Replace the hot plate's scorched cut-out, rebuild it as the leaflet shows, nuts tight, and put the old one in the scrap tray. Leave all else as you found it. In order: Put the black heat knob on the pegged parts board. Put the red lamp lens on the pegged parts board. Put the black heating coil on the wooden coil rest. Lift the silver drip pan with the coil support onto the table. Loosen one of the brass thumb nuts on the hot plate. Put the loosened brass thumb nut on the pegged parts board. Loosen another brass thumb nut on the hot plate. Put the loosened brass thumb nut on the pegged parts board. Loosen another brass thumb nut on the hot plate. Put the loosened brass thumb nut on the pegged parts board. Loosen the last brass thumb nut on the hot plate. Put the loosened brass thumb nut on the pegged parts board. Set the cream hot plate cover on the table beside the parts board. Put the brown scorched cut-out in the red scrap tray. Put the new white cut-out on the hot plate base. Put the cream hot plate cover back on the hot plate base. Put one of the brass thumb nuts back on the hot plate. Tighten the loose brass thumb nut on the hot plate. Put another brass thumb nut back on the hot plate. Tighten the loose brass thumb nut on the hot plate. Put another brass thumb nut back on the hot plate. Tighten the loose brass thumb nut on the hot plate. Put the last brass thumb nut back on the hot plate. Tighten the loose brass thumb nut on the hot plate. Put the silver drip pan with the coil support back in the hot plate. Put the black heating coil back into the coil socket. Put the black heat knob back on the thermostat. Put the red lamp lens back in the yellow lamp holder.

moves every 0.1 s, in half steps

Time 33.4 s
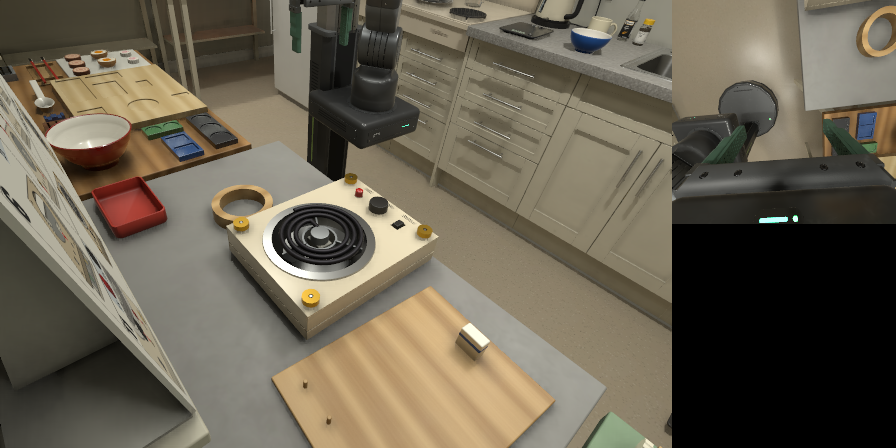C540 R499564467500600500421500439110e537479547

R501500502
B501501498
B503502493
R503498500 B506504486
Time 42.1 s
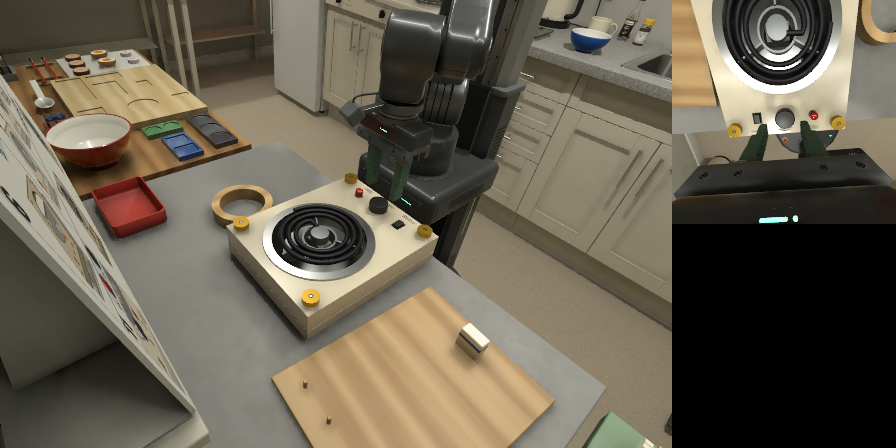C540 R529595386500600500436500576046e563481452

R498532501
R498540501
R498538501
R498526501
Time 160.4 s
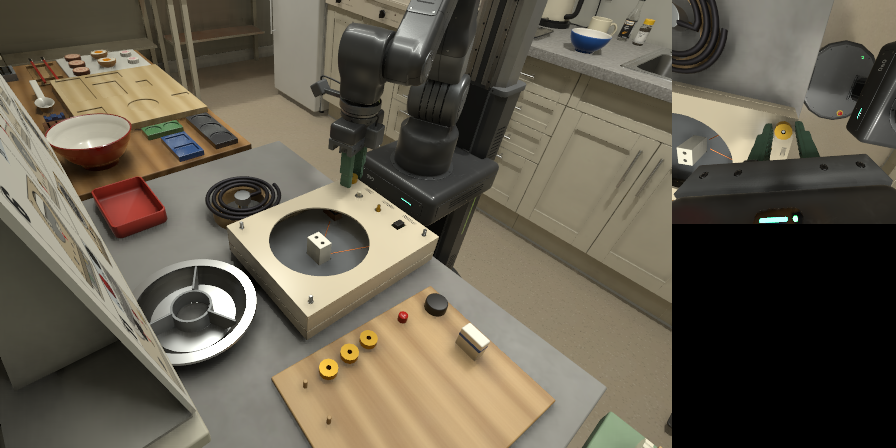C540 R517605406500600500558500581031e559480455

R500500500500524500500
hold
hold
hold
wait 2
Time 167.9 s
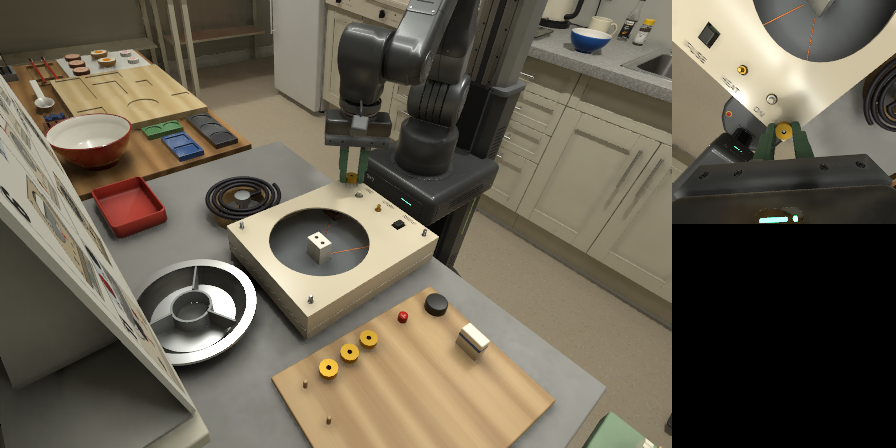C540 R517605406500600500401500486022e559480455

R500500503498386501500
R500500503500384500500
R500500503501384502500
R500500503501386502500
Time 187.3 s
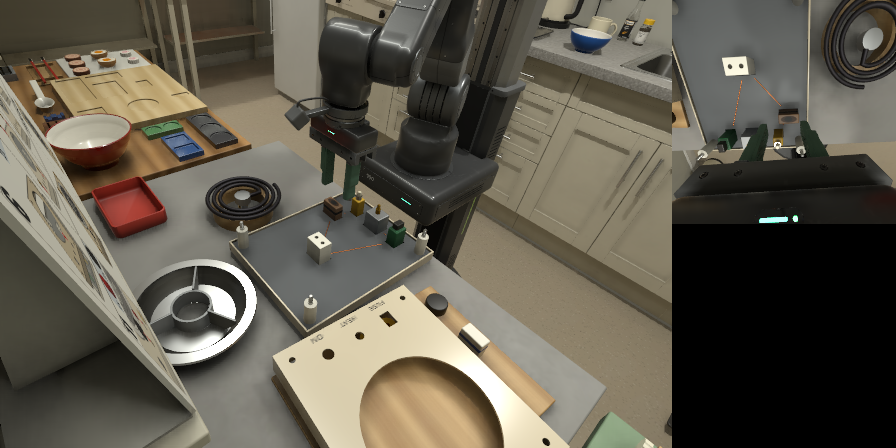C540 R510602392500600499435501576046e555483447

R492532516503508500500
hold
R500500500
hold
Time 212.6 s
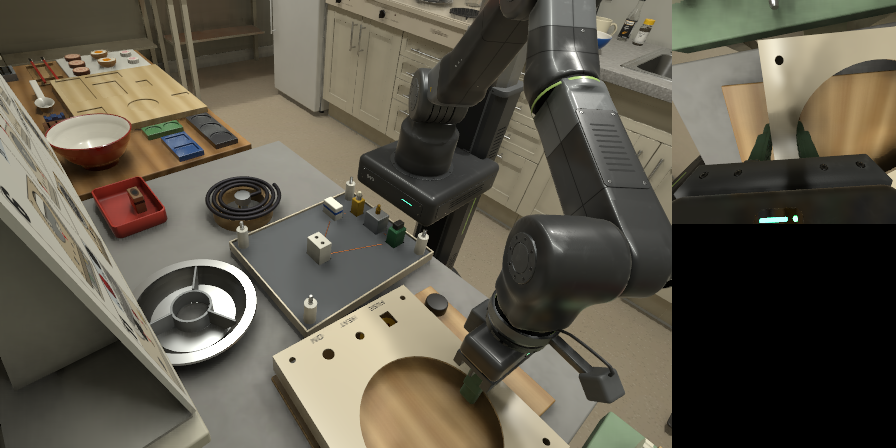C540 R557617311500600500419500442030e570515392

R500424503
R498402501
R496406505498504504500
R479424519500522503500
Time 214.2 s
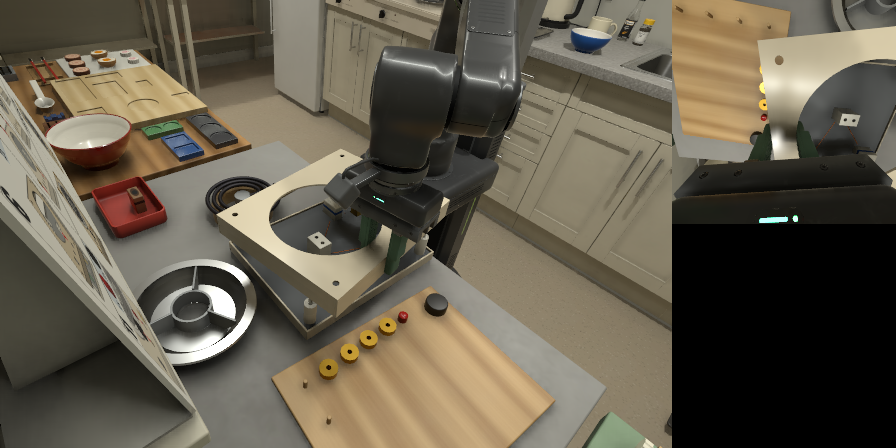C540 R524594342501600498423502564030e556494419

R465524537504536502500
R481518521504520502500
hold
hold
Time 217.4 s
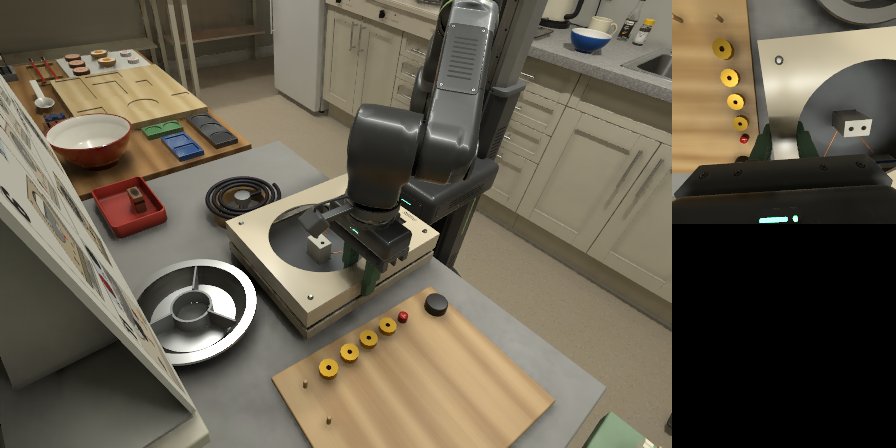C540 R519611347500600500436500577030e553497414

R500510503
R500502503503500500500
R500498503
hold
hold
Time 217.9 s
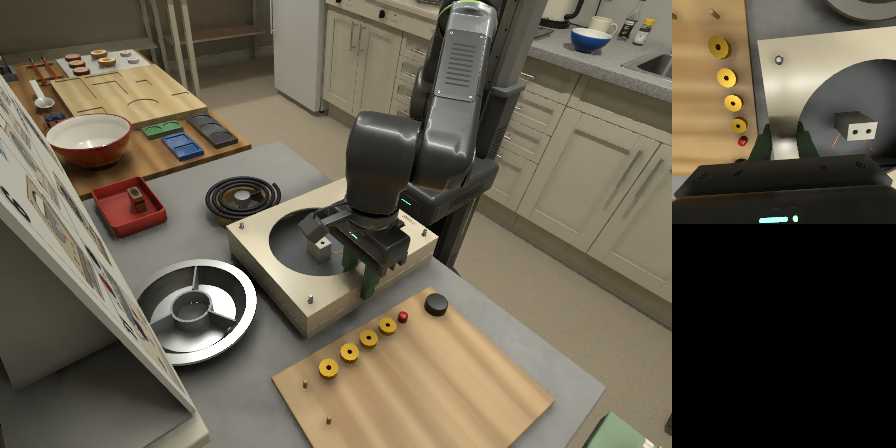C540 R519613347500600500436500577030e553498413

R500502503500500500514
R500502503500500500512
hold
hold
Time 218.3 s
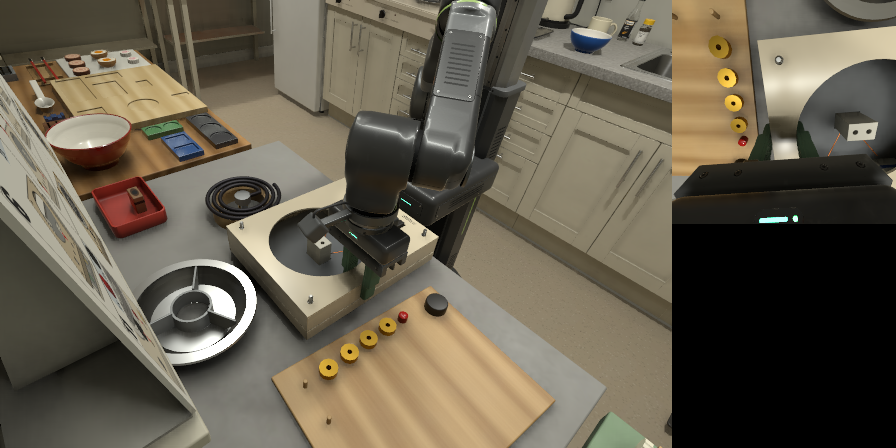C540 R519613347500600500436501577030e552498413

hold
hold
hold
hold
R501464504
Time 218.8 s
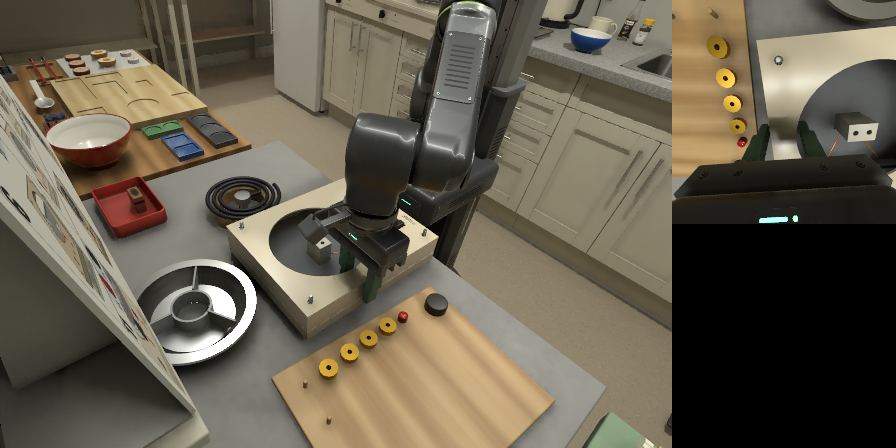C540 R519613347500600500436500577042e552498413

R498432501
R495424486
R488440466500500500490
R480466438
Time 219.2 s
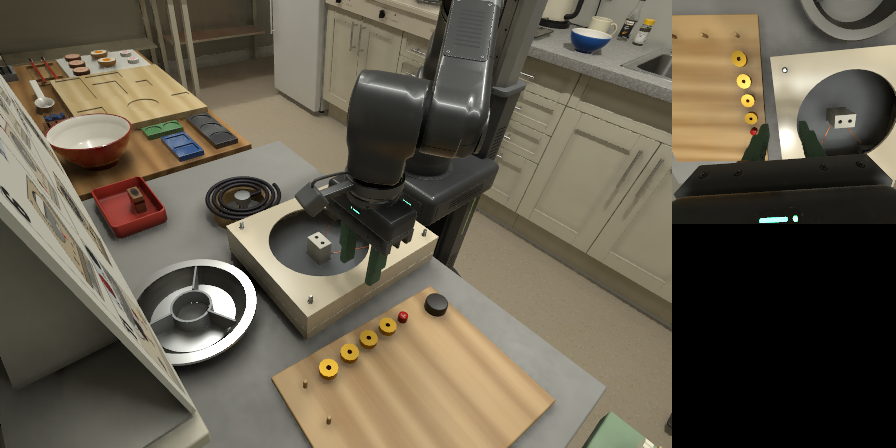C540 R518599343500600500436500577042e553496416

R473488421
R472500412
R472504412
R474520423
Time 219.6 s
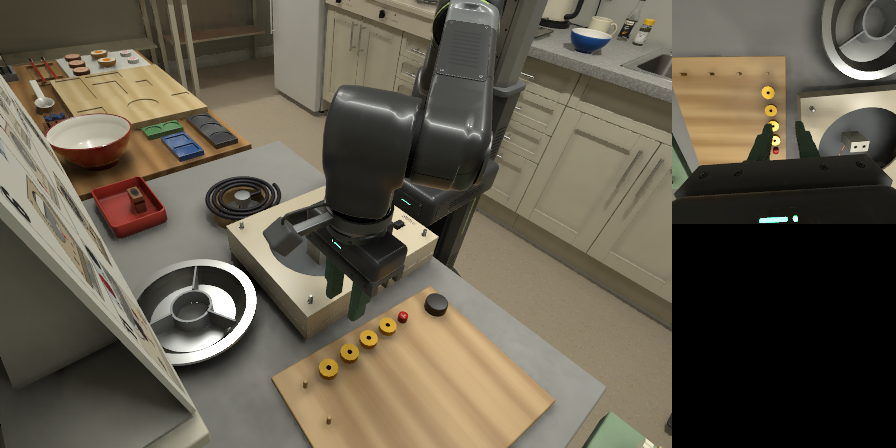C540 R512598325500600501436500577032e549507403

R479538439
R487558465
R496566488
R500544500
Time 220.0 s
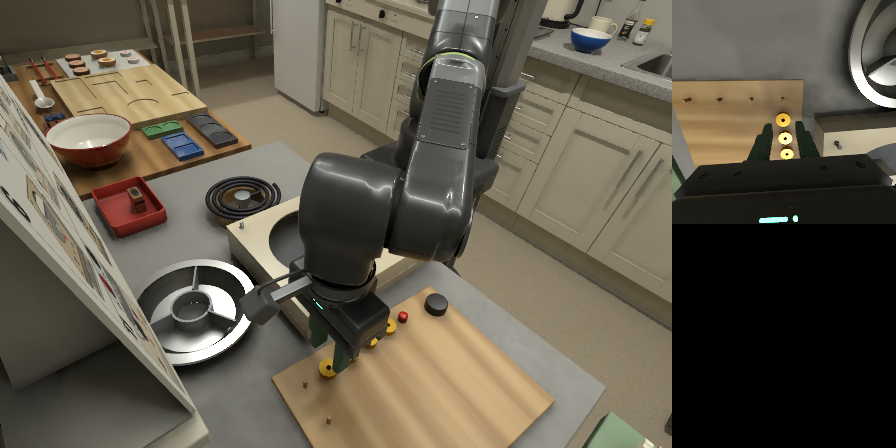C540 R509610315500600501436500577032e546517393

hold
hold
hold
hold
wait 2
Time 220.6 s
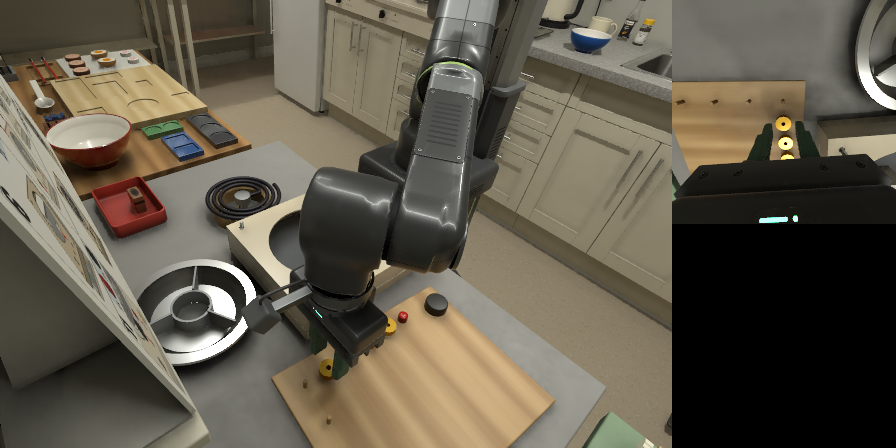C540 R509612315500600500436500577032e546517393

R501520502
R501538502
R501532502
R500510503
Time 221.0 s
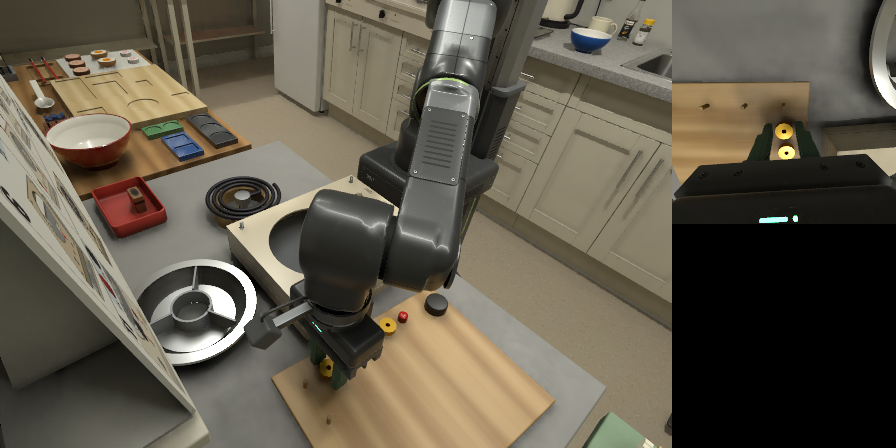C540 R509618315500600500436500577032e546520391

R500500503
hold
R501500502500500500468
hold
hold
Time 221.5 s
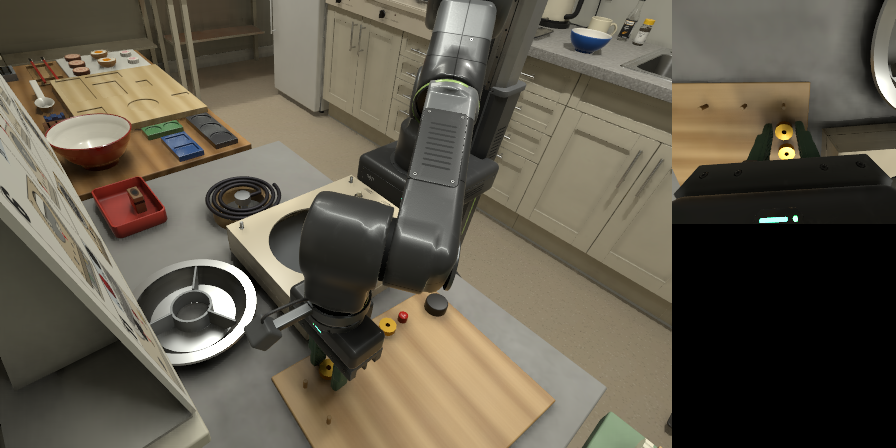C540 R509618315500600500436500577032e546520391

R500496503
hold
hold
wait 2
R500462503
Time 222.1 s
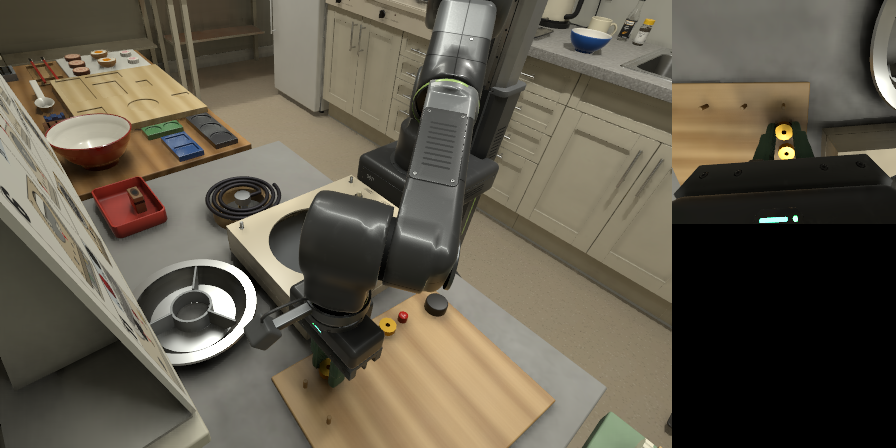C540 R509618315500600500436500577022e546520391

R500428503
R501410504
R501414504500494500500
R497428510500460500500
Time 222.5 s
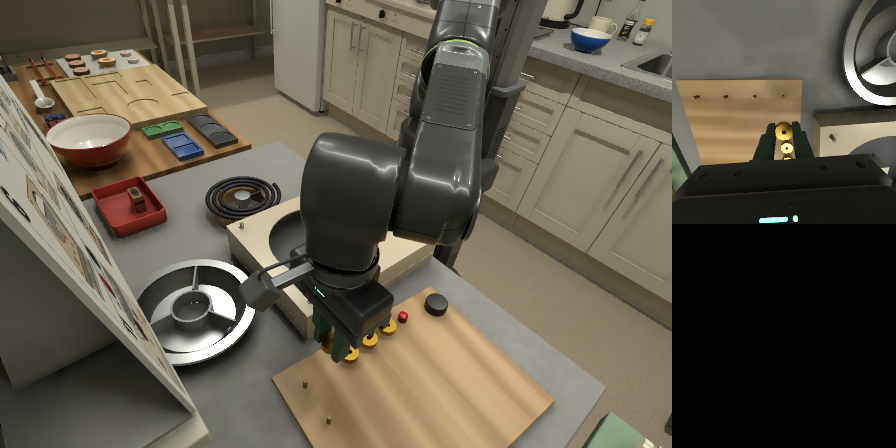C540 R509602315500600500435500576022e547514395

R494446516500424500500
R492464520500404500500
R493478522500398500500
R493488522500394500500
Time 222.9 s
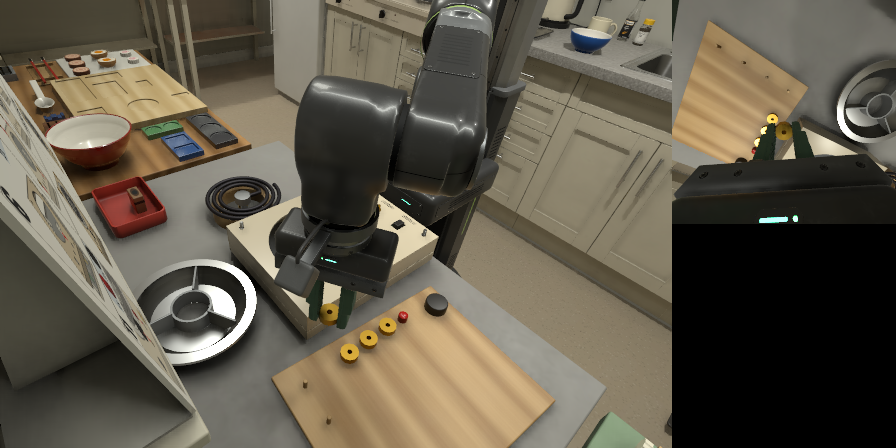C540 R507594318500600500404500530022e547510399

R493492522500394500500
R492494523500394500500
R492494523500392500500
R492496523500392500500
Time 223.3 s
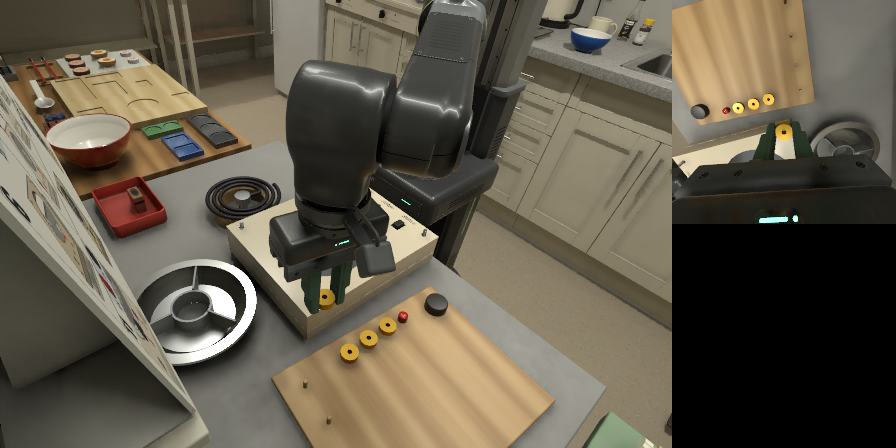C540 R506592323501600500412500453022e546507402

R493498522501394502500
R493498522498394501500
R493496522498392501500
R492498523500392500500
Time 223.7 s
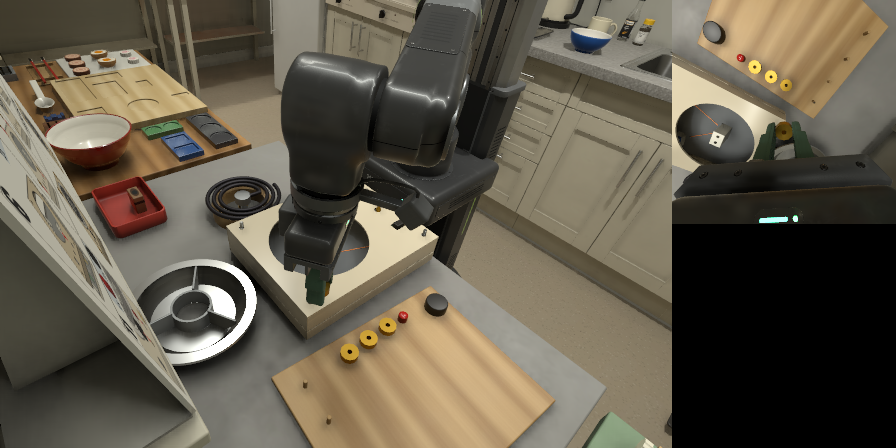C540 R504592327500600500482500402022e546505405

R491500521500392500500
R491500521500394500500
R493502522500396500500
R495514521500404500500
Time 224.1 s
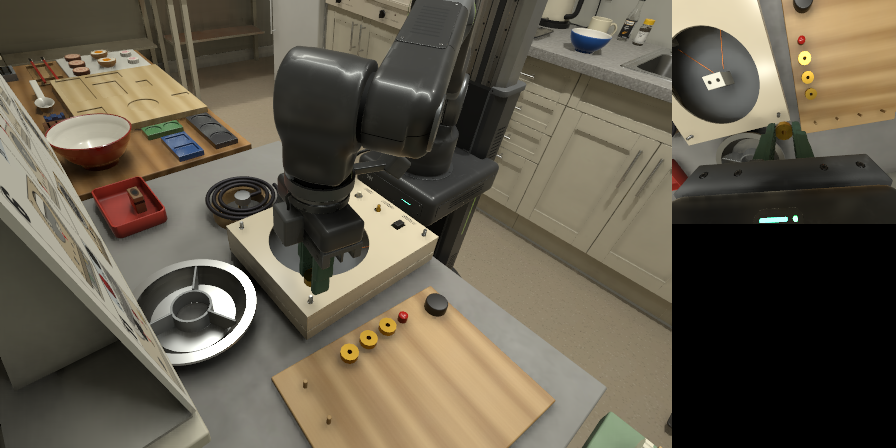C540 R502593332500600500558500418022e546503408

R494524516500418500500
R498518511500452500500
hold
hold
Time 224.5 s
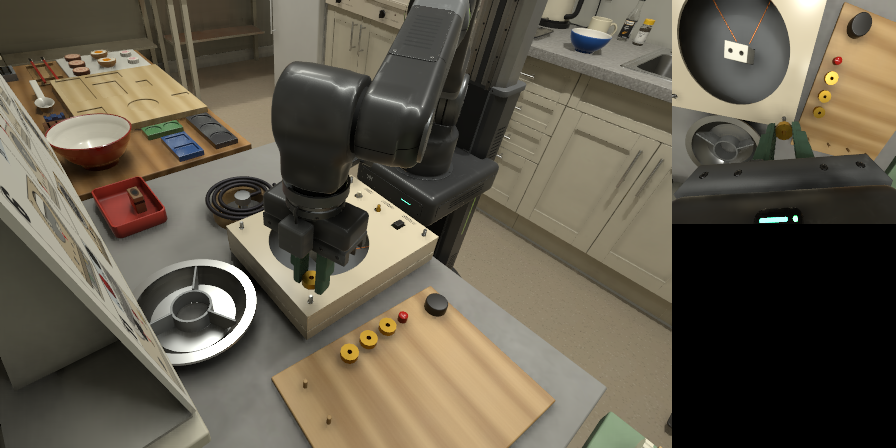C540 R502596333500600500584500446022e545503408

R500498503
hold
R500498503500498500500
hold
hold
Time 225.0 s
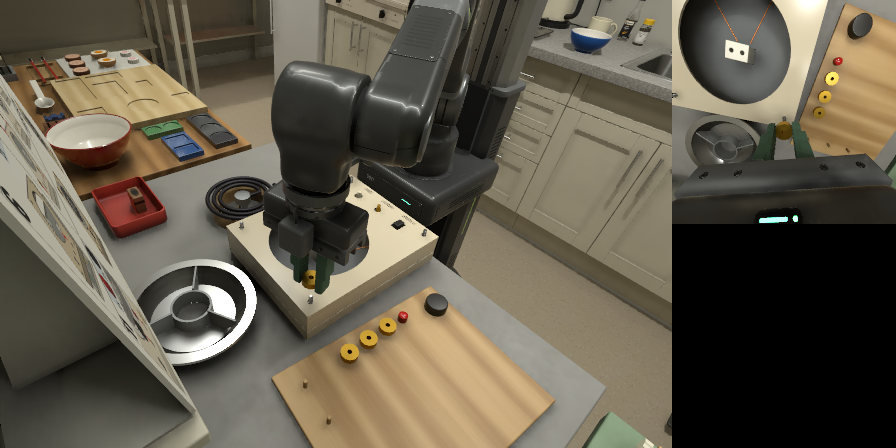C540 R502596333500600500585500447022e545503408

R500520503
R500538503
R501536502
R501518502
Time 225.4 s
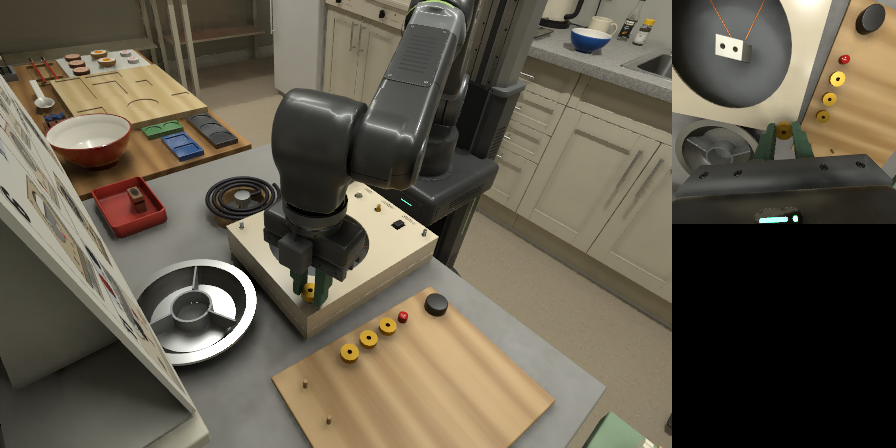C540 R502603333500600501585500447022e544505406

hold
R500502503
hold
hold
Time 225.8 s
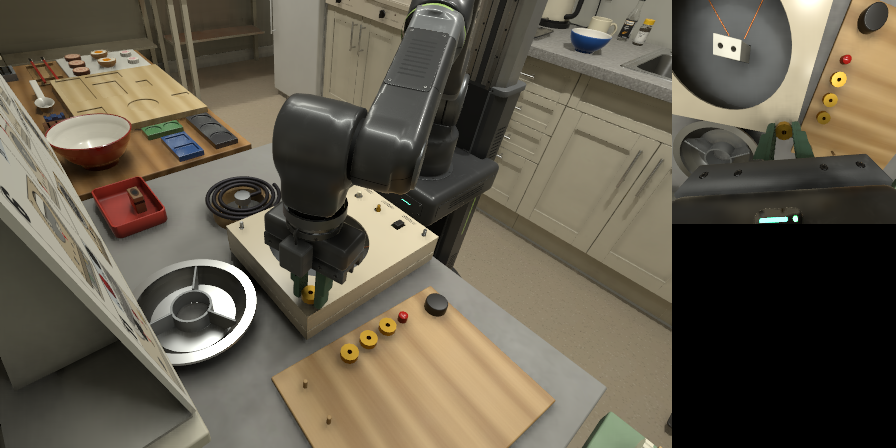C540 R502604333500600500585500447022e544505406

R500504503
R500508503498508501500
R500506503498550501500
R498500501500596500500
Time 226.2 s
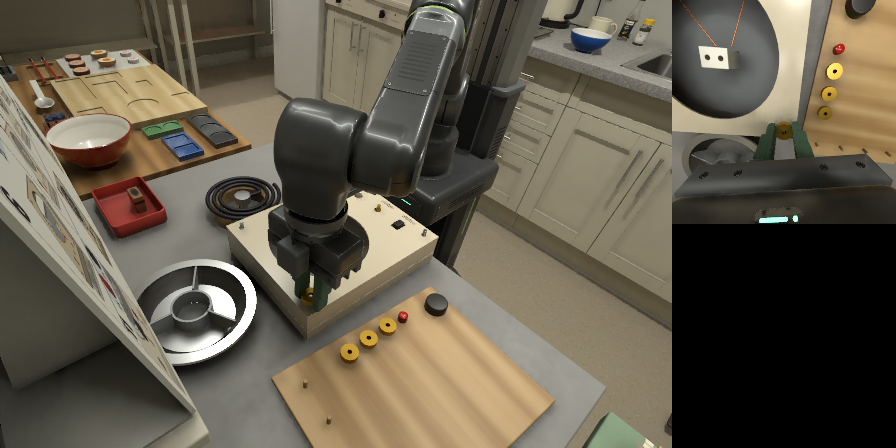C540 R502605333500600500569500427022e544505405

R498500501500616500500
R498500501500620500500
R498500501500620500500
R498500501498622501500
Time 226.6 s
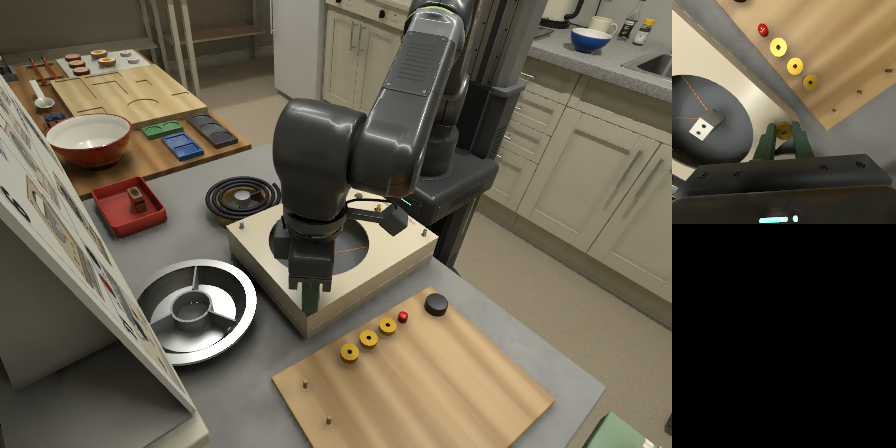C540 R502605333500600500487500401022e544506405

R500500503500622500500
R500500503500620500500
R500500503500620500500
R500500503500622500500
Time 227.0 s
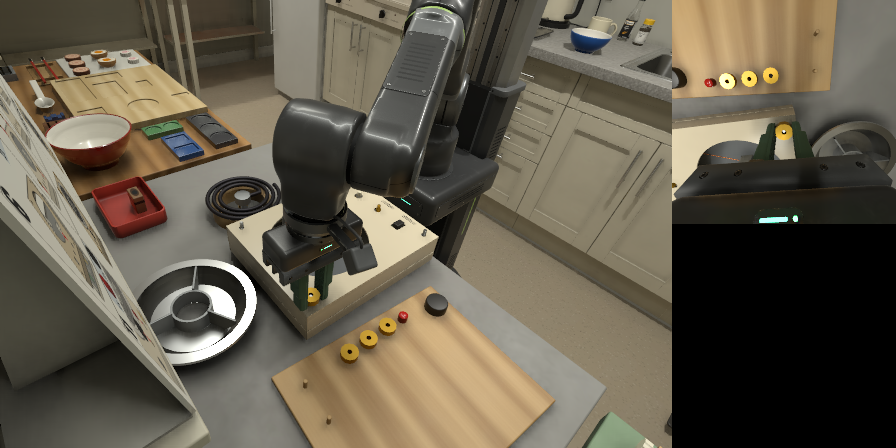C540 R502605333500600500414500449022e544506405

R500500503500622500500
R500500503500620500500
R500500503500620500500
R500500503500620500500
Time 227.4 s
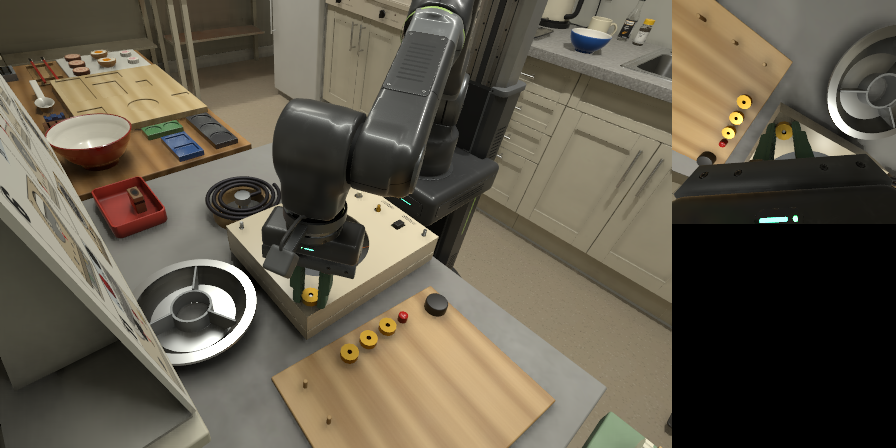C540 R502605333500600500406500535022e544506405

R500500503500620500500
R500500503500620500500
R500500503500622500500
R500498503500622500500
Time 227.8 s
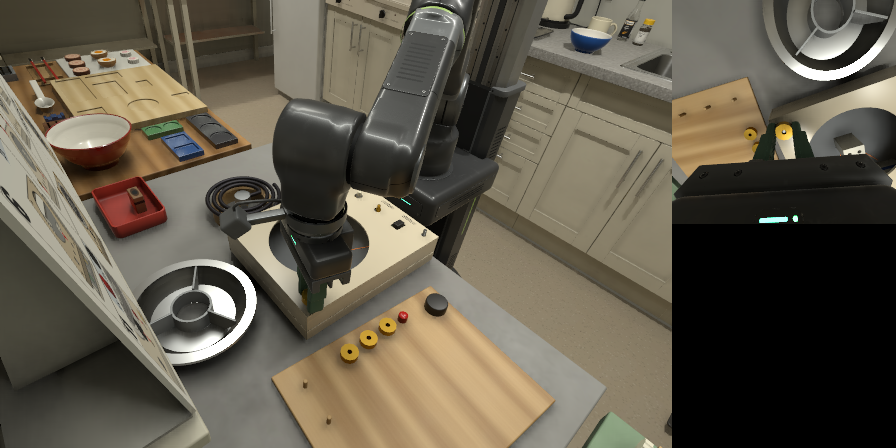C540 R502605333500600500469500595022e544506405

R500498503500620500500
R500498503500620500500
R500498503500620500500
R500498503500620500500
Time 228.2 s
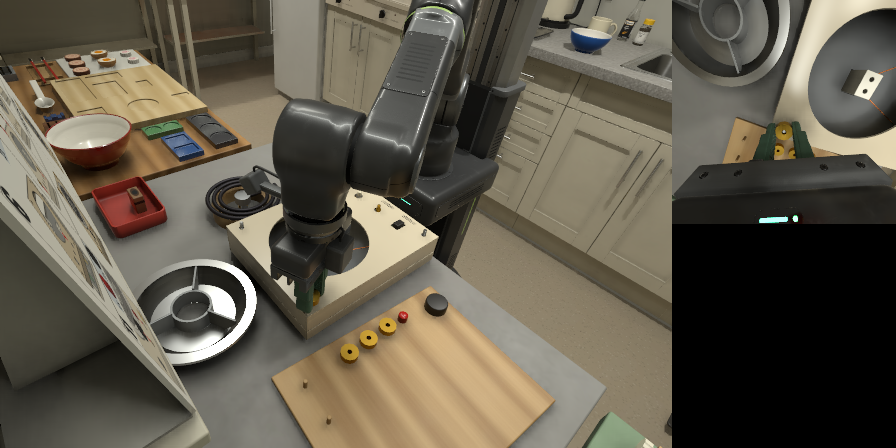C540 R502605333500600500555500584022e544506405

R500498503500620500500
R500498503500620500500
R498498501500622500500
R498498501500614500514
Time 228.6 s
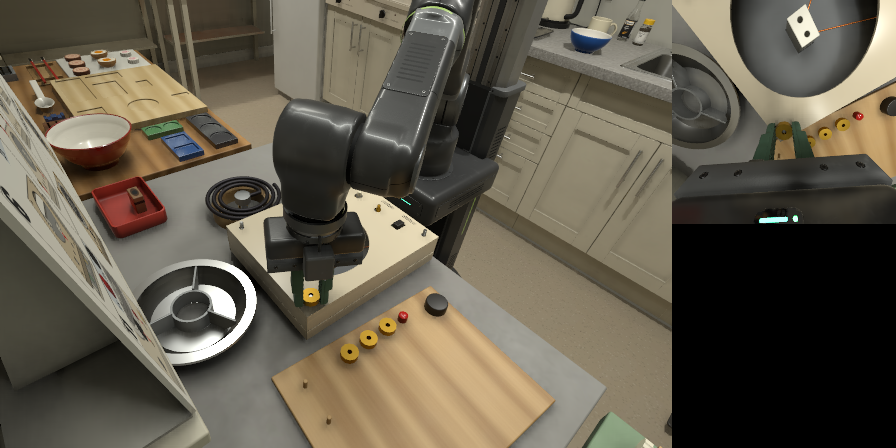C540 R502605333500600500600500509022e544506405

R498498501500570500509
R498498501500526500500
hold
hold
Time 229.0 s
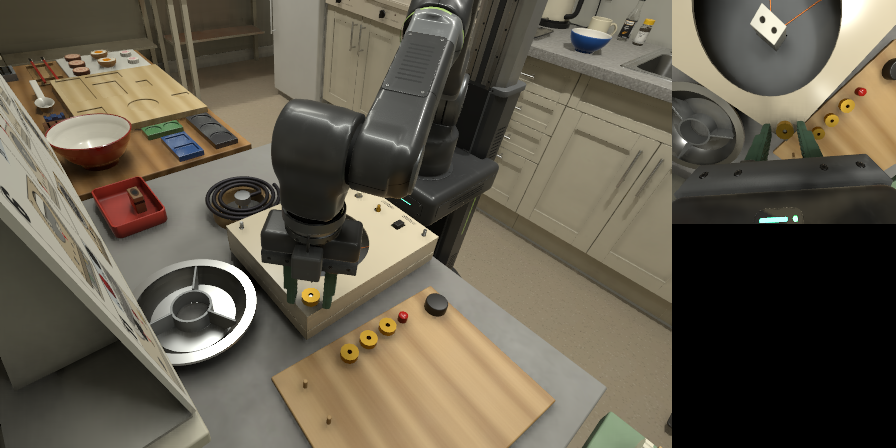C540 R501605333500600500599500488032e544506405

hold
R502498503500490500500
R502498503500452500500
R501498504500410500500
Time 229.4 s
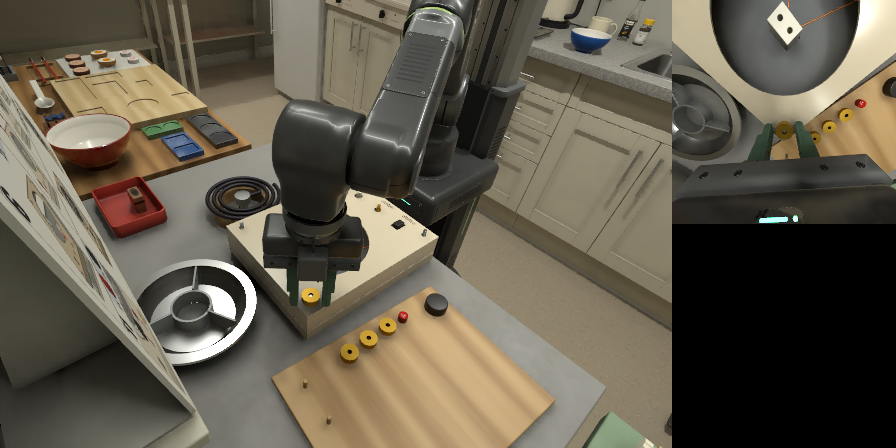C540 R502605333500600500599500512031e544506405

R500498503500388500500
R500498503500384500500
R501498502500386500500
R501498502499386498500
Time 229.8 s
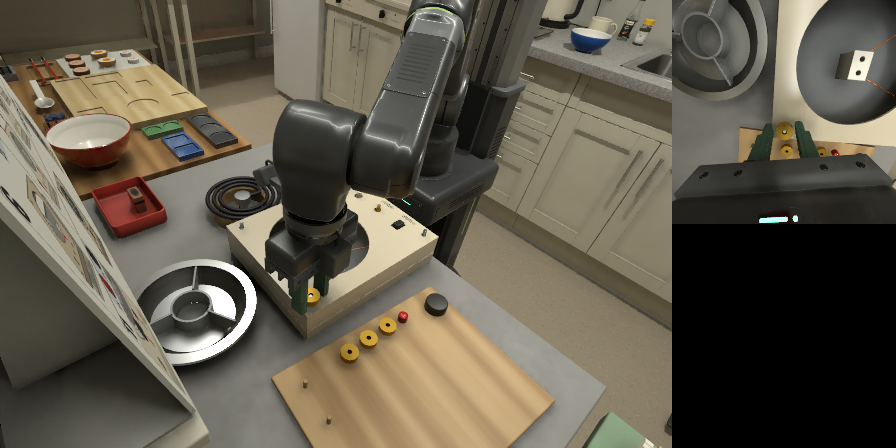C540 R502605333500600500556500583031e544506405

R500498503499386498500
R500498503500386500500
R501498504498384501500
R502498503498384501500
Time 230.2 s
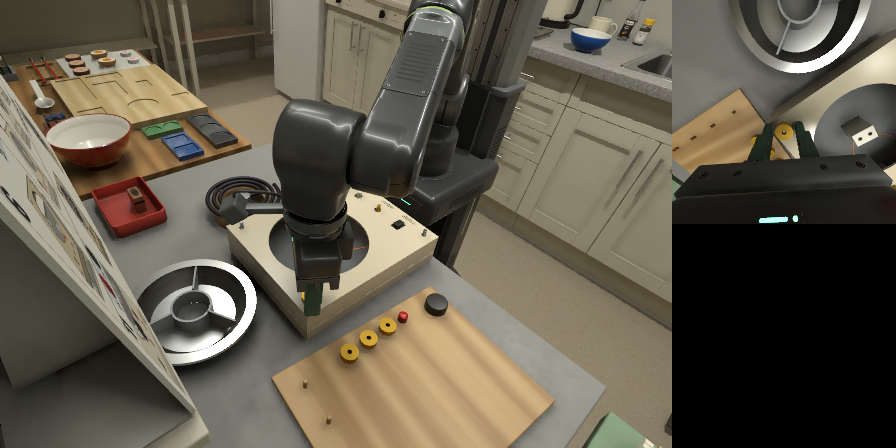C540 R502605334500600500474500596031e544506405

R500498503500386500500
R500498503500386500500
R500498503500384500500
R501498502500384500500
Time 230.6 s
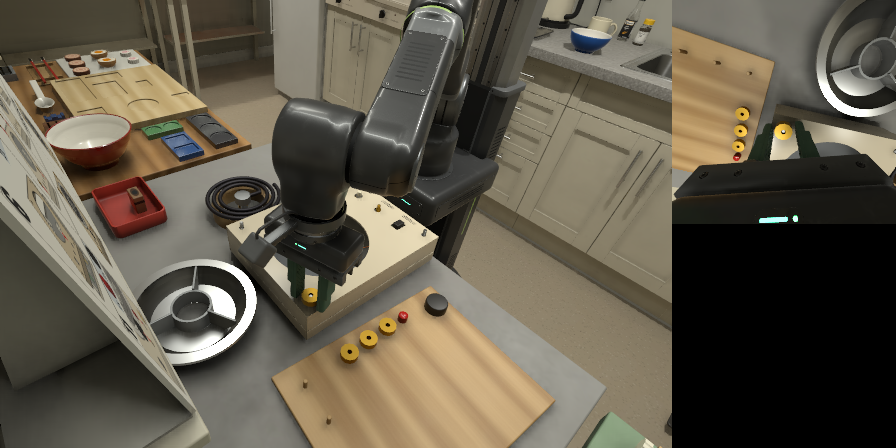C540 R502605334500600500410500543031e544505406

R501498502500386500500
R500498503500386500500
R500498503498386501500
R500498503498386501500
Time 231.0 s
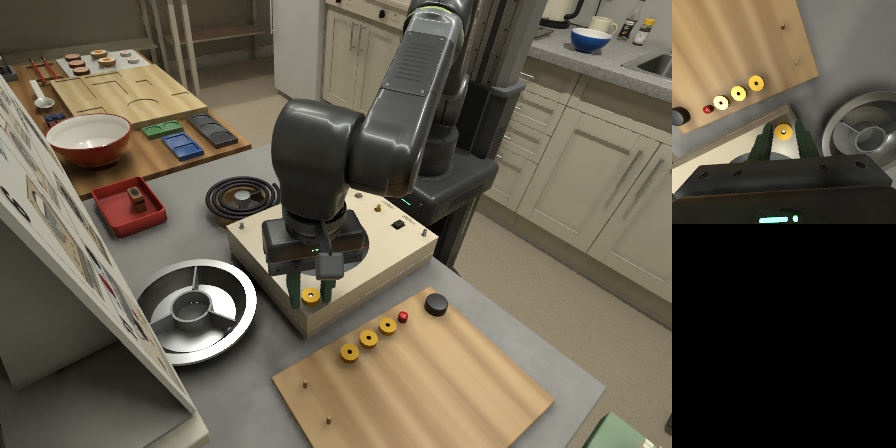C540 R502605333500600500404500471031e544506405

R501498504500384500500
R500498503500384500500
R501498502498386501500
R501498502498394501469
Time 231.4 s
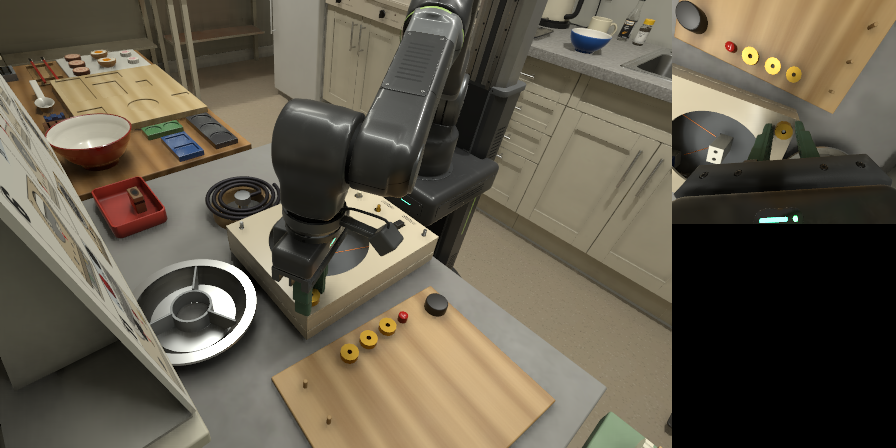C540 R502605333500600500469500405031e544506405

R501498504500432500500
R500498503
R500498503500496500500
hold
